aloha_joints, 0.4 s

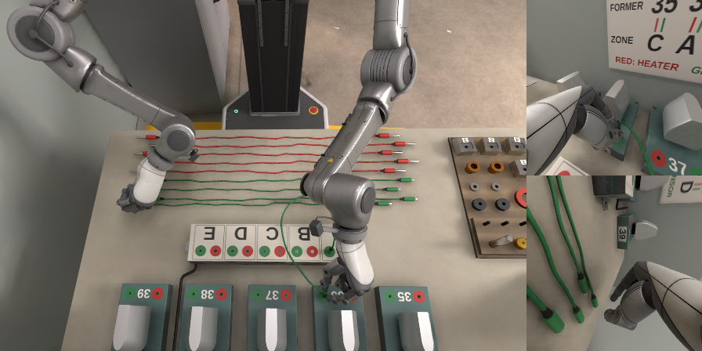R joints 50 50 -95 100 5 -96 68, 605 -376 48, 0 -82 -57, 100 0 0, 8, tips 16 33 134, 17 68 136, 7 47 80, -11 43 71. L joints 40 12 -31 65 -1 -56 94, 831 119 84, 34 -43 -84, -77 -64 2, 0, tips 17 -41 134, 17 -61 135, 7 -46 74, -11 -44 67. Torso joints 829. Base. Camera 888 8 844, -40 -4 -92, -1 100 -4
[0.704, 0.205, -0.541, 1.130, -0.011, -0.980, 1.636, 0.00, 0.017, -0.041, 0.134, 0.017, -0.061, 0.135, 0.007, -0.046, 0.074, -0.011, -0.044, 0.067, 0.866, 0.867, -1.659, 1.737, 0.084, -1.673, 1.179, 0.07, 0.016, 0.033, 0.134, 0.017, 0.068, 0.136, 0.007, 0.047, 0.080, -0.011, 0.043, 0.071, 0.829, 0.000, 0.000, 0.000]

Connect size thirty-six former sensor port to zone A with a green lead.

[0.706, 0.201, -0.542, 1.127, -0.015, -0.979, 1.638, 0.08, 0.015, -0.032, 0.134, 0.017, -0.068, 0.135, 0.007, -0.047, 0.078, -0.011, -0.044, 0.070, 0.866, 0.868, -1.659, 1.738, 0.083, -1.674, 1.180, 0.08, 0.016, 0.034, 0.134, 0.017, 0.068, 0.136, 0.007, 0.047, 0.080, -0.011, 0.043, 0.071, 0.829, 0.000, 0.000, 0.000]
